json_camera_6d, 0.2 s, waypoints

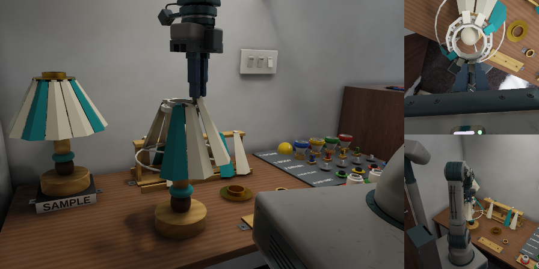R -8 -86 553, -1 97 25, 57 -20 80, 11. Base. Camera 1157, 2 -96 -26
{"arm": {"position": [-0.008, -0.086, 0.553], "rotation": [-0.823, -0.150, 0.547, 0.567, -0.203, 0.798], "gripper": 0.011}, "base": [0.000, 0.000, 0.000]}

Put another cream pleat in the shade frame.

{"arm": {"position": [-0.009, -0.081, 0.554], "rotation": [-0.824, -0.149, 0.547, 0.567, -0.203, 0.798], "gripper": 0.008}, "base": [0.000, 0.000, 0.000]}
